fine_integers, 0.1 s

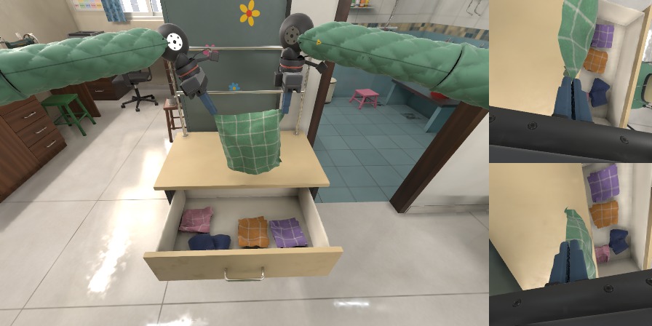R 763 -132 1087, 0 1 -100, -100 -3 0, 2. L 755 104 1086, 1 -43 -90, -100 -3 1, 2. Base. Head 0 39. Camera 149 0 1364, 77 0 -64, 0 -100 0
76252,-13170,108662,-22464,21870,75,174,75543,10411,108591,20078,-19403,4436,159,0,0,0,16,6804

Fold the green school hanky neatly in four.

76258,-13175,108602,-22469,21879,57,110,75565,10454,108617,20080,-19395,4429,421,2,-4,0,15,6799
